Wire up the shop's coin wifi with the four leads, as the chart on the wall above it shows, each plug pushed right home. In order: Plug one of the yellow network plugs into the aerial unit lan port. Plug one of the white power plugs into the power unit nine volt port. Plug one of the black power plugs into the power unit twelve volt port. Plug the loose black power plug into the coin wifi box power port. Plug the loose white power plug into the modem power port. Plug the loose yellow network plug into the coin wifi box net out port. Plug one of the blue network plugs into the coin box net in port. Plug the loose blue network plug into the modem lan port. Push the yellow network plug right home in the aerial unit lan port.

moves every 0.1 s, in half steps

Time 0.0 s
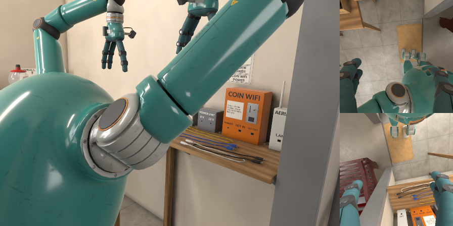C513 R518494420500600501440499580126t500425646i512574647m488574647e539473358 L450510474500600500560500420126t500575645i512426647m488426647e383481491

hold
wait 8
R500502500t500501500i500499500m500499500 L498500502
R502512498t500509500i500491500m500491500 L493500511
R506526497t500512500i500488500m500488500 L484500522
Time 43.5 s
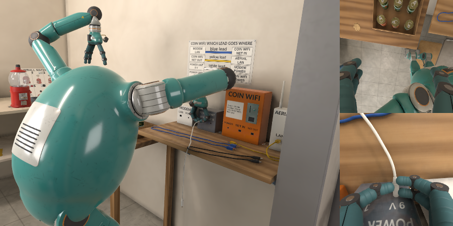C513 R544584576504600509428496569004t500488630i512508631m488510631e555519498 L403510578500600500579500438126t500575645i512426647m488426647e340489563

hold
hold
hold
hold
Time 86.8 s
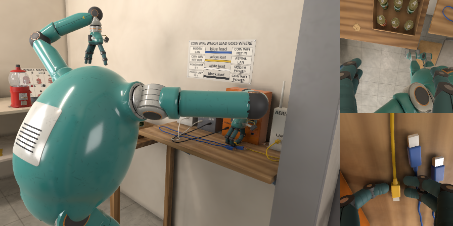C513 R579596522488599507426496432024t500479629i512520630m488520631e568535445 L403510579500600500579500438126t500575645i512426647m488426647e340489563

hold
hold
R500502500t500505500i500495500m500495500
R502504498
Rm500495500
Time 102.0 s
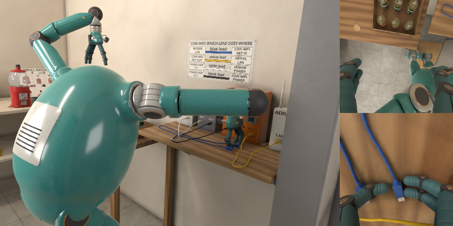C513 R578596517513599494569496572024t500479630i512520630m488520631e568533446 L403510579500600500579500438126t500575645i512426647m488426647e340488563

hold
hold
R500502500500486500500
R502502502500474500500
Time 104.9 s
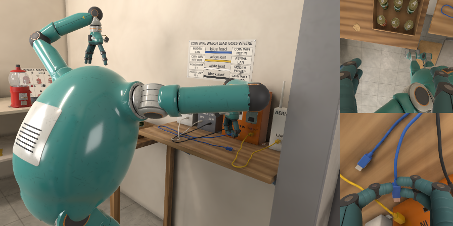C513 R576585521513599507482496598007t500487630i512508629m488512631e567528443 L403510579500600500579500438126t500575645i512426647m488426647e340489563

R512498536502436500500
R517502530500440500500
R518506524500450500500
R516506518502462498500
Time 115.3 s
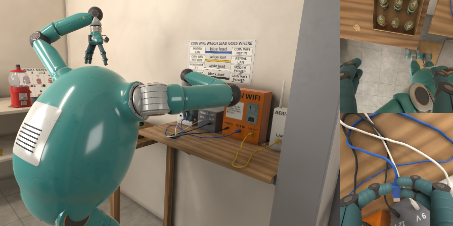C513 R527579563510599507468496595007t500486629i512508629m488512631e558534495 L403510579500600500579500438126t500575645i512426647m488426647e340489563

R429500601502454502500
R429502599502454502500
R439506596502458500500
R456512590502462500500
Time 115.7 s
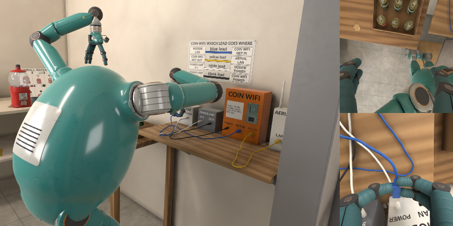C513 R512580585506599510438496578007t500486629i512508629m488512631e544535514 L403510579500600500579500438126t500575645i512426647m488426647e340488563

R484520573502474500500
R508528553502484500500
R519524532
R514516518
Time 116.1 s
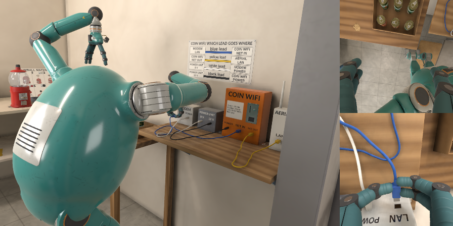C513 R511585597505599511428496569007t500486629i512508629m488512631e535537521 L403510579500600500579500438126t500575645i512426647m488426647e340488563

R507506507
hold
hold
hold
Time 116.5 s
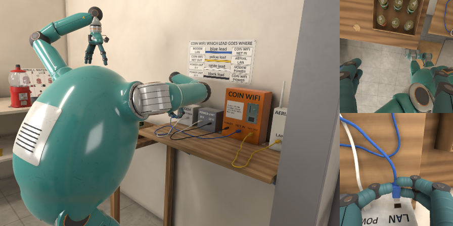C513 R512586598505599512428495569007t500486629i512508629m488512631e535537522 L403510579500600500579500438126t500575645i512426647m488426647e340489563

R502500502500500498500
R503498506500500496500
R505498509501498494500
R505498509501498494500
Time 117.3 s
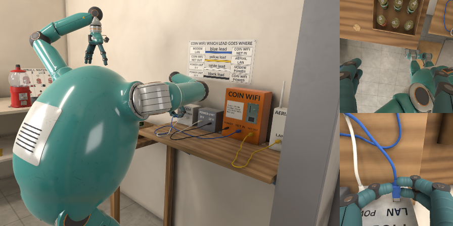C513 R514585601509599512427498568007t500486629i512508629m488512631e533536523 L403510579500600500579500438126t500575645i512426647m488426647e340489563

R509500507
R511500507
R513500507
R513500507
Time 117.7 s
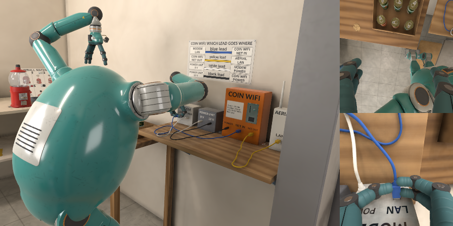C513 R516585602509599512427498568007t500486629i512508629m488512631e532536524 L403510579500600500579500438126t500575645i512426647m488426647e340489563

R515500510
R517500510
R521500512
R523502513
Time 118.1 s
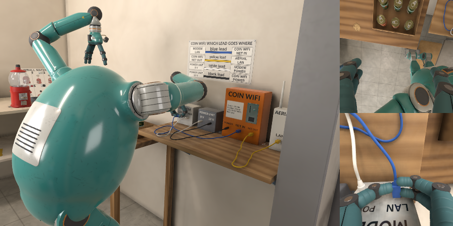C513 R517585603509599512427498568007t500486629i512508629m488512631e531536524 L403510579500600500579500438126t500575645i512426647m488426647e340489563

R523500513
R525500513
R527500513502502498500
hold
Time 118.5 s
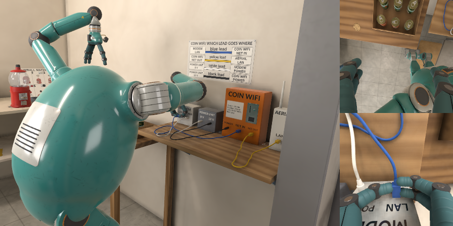C513 R517585603509599512426498567007t500486629i512508629m488512631e531536524 L403510578500600500579500438126t500575645i512426647m488426647e340489563

Rt500524481i500481489m500476485
hold
hold
R513500505t500522484i500485490m500480487
R502500500t500508493i500499497m500495494e504492498
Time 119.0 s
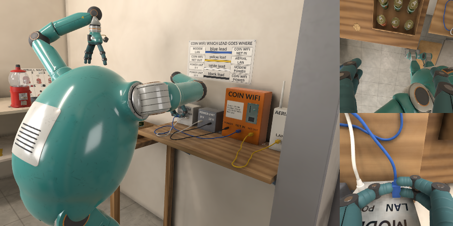C513 R517585603510599513427498568007t500486630i512508629m488512632e531536524 L403510579500600500579500438126t500575645i512426647m488426647e340489563

R500500500t500489499i500517501m500513499
Rt500482501i500519501m500519499
Rt500478503i500524502m500521500
R498496500t500486502i500515501m500513500
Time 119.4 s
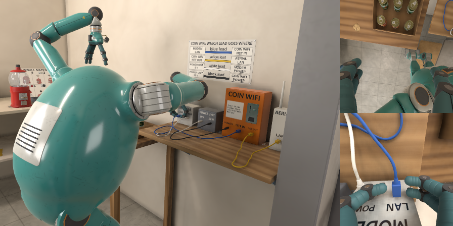C513 R517585603510599513427498568037t500472630i512525630m488527630e532535524 L403510579500600500579500438126t500575645i512426647m488426647e340489563

R496486496t500495501i500507500m500505500
R495474489498500502500i500501500
R488458466t500501499m500499500
R478448441498500504500t500501499
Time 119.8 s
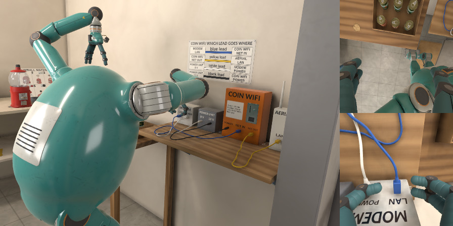C513 R515580599509599512427498568048t500467631i512532630m488532630e534532522 L403510579500600500579500438126t500575645i512426647m488426647e340489563

R471450414498500504500t500501499
R467458396497500506500e560486446
R466462388495502506500
R468462388495502506500e544472450
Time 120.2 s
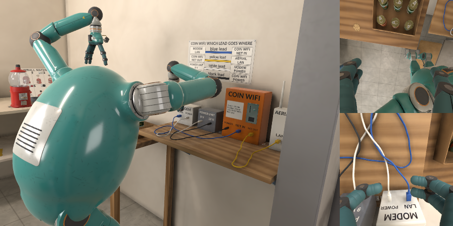C513 R509571581506599511427497568047t500467630i512531630m488532630e546529512 L403510579500600500579500438126t500575645i512426647m488426647e340489563

R469464396495500506500e538460450
R470468402e531468455
R475476419496500504500e522480466
R480480440496500504500e514490477
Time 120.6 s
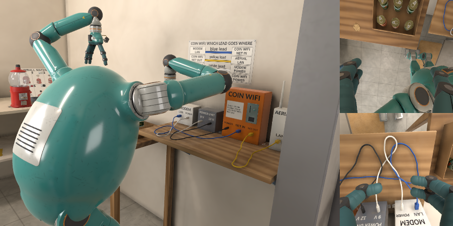C513 R502563558503599510427496569047t500467630i512531630m488532630e553523502 L403510579500600500579500438126t500575645i512426647m488426647e340489563

R488486461e507492487
R493492475
hold
R498500496
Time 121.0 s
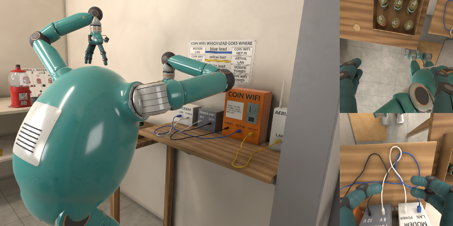C513 R500561552503600509427496569047t500467630i512531630m488532630e554521500 L403510579500600500579500438126t500575645i512426647m488426647e340489563

hold
R500500500
R502500500t500503500i500496500m500496500
R511502495t500511500i500488500m500488500
R527504489i500489500
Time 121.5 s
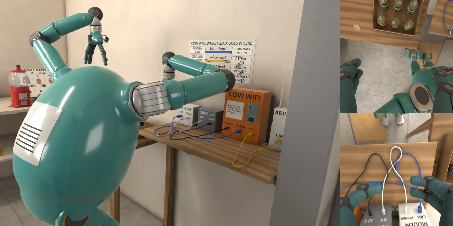C513 R501561551502600508427496569041t500470630i512528631m488528630e554522499 L403510579500600500579500438126t500575645i512426647m488426647e340489563

R555506478t500505500i500495500m500495500
R578508466t500502500i500497500m500496500
R597512458502500500500
R608514453i500498500m500498500
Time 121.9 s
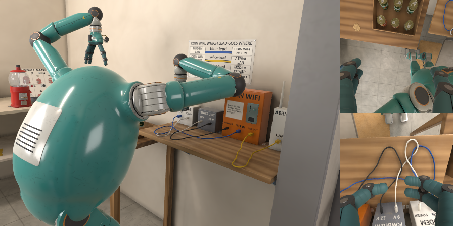C513 R517563544502600509427495569027t500477630i512521631m488521630e562524484 L403510579500600500579500438126t500575645i512426647m488426647e340489563

R612514450500500498500t500500499e530502391
R612514450t500506497i500494498m500494498
R610514453502502498500t500502499i500498500m500498500
R612516452502502498500t500506497i500495498m500495498
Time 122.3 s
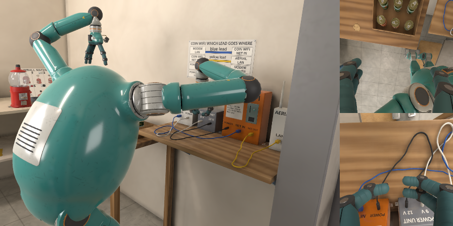C513 R538566535503600509427495569021t500479628i512518630m488518630e567525461 L403510579500600500579500438126t500575645i512426647m488426647e340489563

R612514452502500496500t500499501i500503501m500503501
R612514452
R612514452502500498500
R612514452502500498500
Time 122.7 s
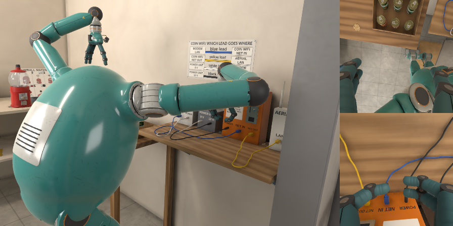C513 R566569523504599511428495569022t500480629i512519630m488519630e566524443 L403510579500600500579500438126t500575645i512426647m488426647e340489563

R612514452e487486450
R612516452500500498500
R610514453502500496500
R612516454
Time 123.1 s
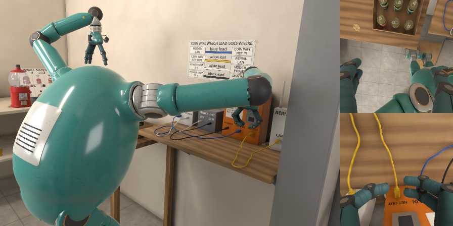C513 R591572512505599513428495569023t500479629i512520631m488520630e564522435 L403510579500600500579500438126t500575645i512426647m488426647e340489563

R605514455
R593512460502500498500
R576510468
R559508474
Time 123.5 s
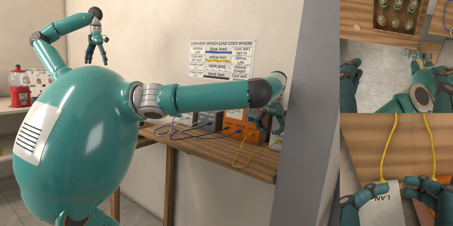C513 R610575504505599514428494569023t500479629i512520631m488520630e565524435 L403510579500600500579500438126t500575645i512426647m488426647e340489563

R540504484
R523502490
R510502497
R502500498500500498500
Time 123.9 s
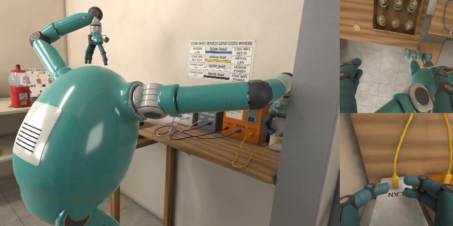C513 R618576501506599514428495569023t500479629i512520631m488520630e565526437 L403510579500600500579500438126t500575645i512426647m488426647e340489563

R500500500
hold
R500502502
R506512505
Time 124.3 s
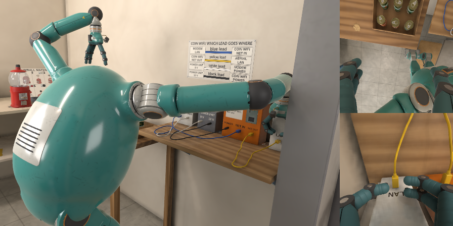C513 R618576501506599514428495569023t500479629i512520631m488520630e565526436 L403510579500600500579500438126t500575645i512426647m488426647e340489563

R509524509
R509536509498500498500
R507540507
R504530502e500502504
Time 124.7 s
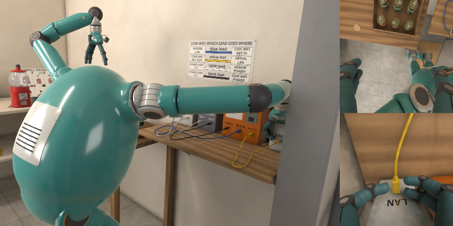C513 R620583502507599513427496569023t500479629i512520631m488520630e566529439 L403510579500600500579500438126t500575645i512426647m488426647e340489563

R500518502
R500506500
R500504500
hold
hold
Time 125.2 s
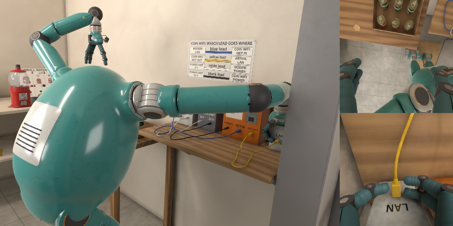C513 R620585503507599513427496569023t500479629i512520631m488520630e566528439 L403510579500600500579500438126t500575645i512426647m488426647e340489563

R500500500502500500500t500505500i500496500m500496500
R500500498t500506500i500495500m500495500
Ri500495500
Ri500495500m500495500
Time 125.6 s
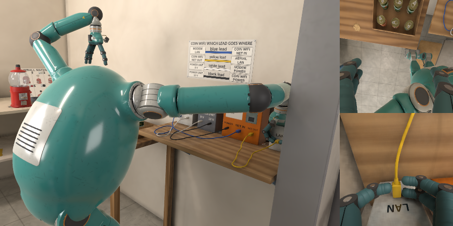C513 R620585502507599514428496569016t500484629i512517631m488516630e566528438 L403510579500600500579500438126t500575645i512426647m488426647e340489563

Rt500502500i500495500m500495500
Rt500497500i500495500m500500501
Ri500495500m500501500
R500500500t500499500i500500499m500499499
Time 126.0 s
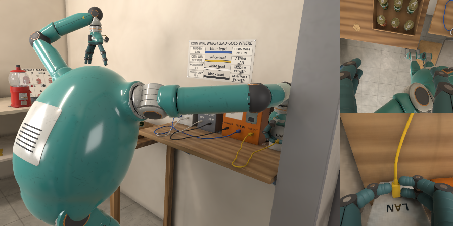C513 R620585503507599514427496569012t500484629i512512631m488514631e566528438 L403510579500600500579500438126t500575645i512426647m488426647e340489563

Rt500510495i500493496m500491495
Rt500518490i500488492m500485492
R502498504t500515492i500489494m500488494
R503498506t500515491i500488493m500487493
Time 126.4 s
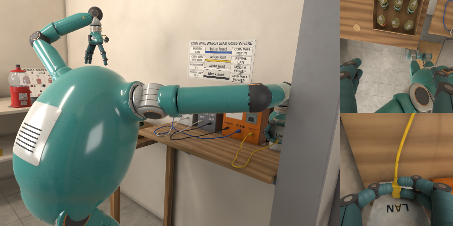C513 R620585503507599514428496569008t500486629i512509629m488513630e566528439 L403510579500600500579500438126t500575645i512426647m488426647e340489563

R505498511t500518488i500487492m500484491
R507498513t500520486i500485491m500482490
R508498515t500522483i500483489m500480488
R510498519t500523482i500482488m500478487
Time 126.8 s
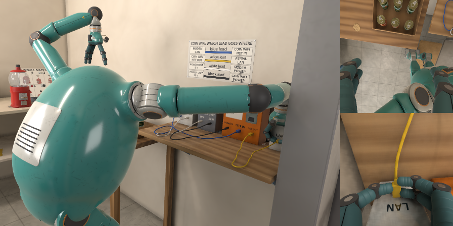C513 R620585503507599513428496569007t500486629i512509629m488513630e566529440 L403510579500600500579500438126t500575645i512426647m488426647e340489563

R512498521
R514496524t500524482
hold
hold
hold
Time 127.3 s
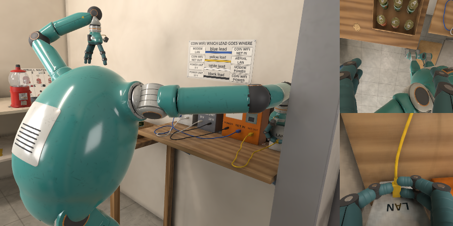C513 R620585503507599513428496569007t500487629i512509630m488513630e567529441 L403510578500600500579500438126t500575645i512426647m488426647e340489563

R507498511t500521484i500484489m500481488
R500498500t500508493i500499496m500495495
R498498500t500490500i500516500m500512499
R500498502t500481501i500522501m500518500
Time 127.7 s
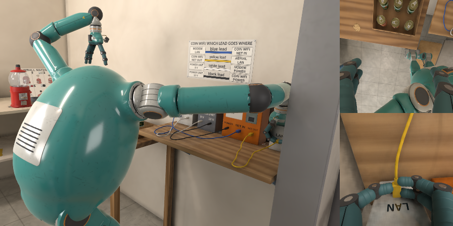C513 R620585503508599514427496569008t500487629i512510629m488513630e566528439 L403510579500600500579500438126t500575645i512426647m488426647e340489563

Rt500478502i500524502m500520501
R498496500t500485501i500514501m500512501
R498488498t500495500i500505500
R492476495m500501500
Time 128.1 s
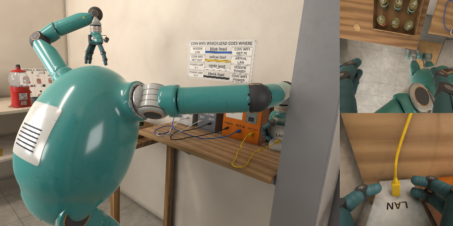C513 R620584503507599514427496569049t500466630i512532630m488532630e566528438 L403510579500600500579500438126t500575645i512426647m488426647e340489563

R473460491498500502500t500502500
R447450486498500504500m500499500
R421450486498500504500
R403456486496500504500
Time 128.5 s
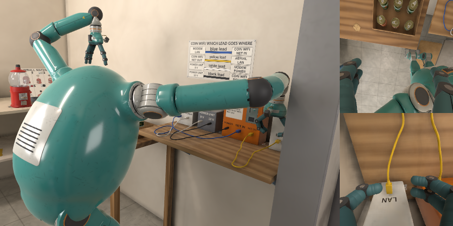C513 R609574500506599513428496569047t500468630i512532630m488531630e563522431 L403510579500600500579500438126t500575645i512426647m488426647e340489563

R393460487496500504500
R393462488497500506500
R403464490497500506500
R413468491497500506500
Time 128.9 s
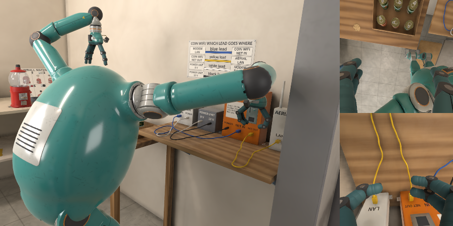C513 R586566497504599510428496569046t500468630i512532630m488531630e558514422 L403510579500600500579500438126t500575645i512426647m488426647e340488563

R428476492498500504500
R445480492498500504500
R464486496
R478492498
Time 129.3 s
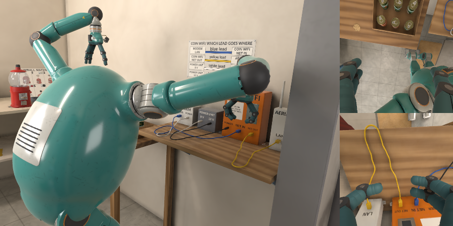C513 R574561496502600509428495569046t500468630i512532630m488531630e555511419 L403510579500600500579500438126t500575645i512426647m488426647e340488563

hold
R498500500
hold
hold
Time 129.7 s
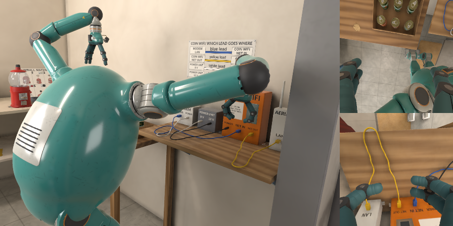C513 R572561495502600509428495569046t500468630i512532630m488531630e555511418 L403510579500600500579500438126t500575645i512426647m488426647e340489563

R500500500
hold
hold
hold
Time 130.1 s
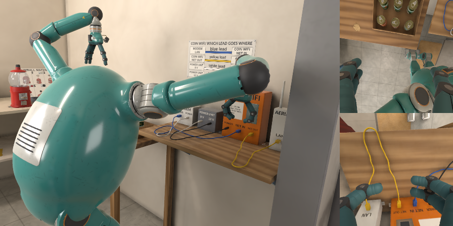C513 R572561495502600509428495569046t500468630i512532630m488531630e555511418 L403510579500600500579500438126t500575645i512426647m488426647e340489563

hold
hold
hold
hold
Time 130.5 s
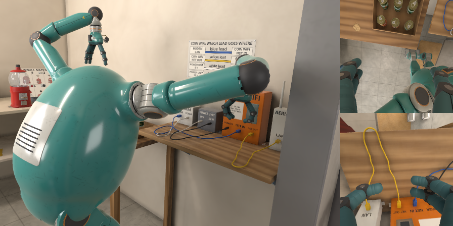C513 R572561495502600509428495569046t500468630i512532630m488531630e555511418 L403510579500600500579500438126t500575645i512426647m488426647e340489563

done
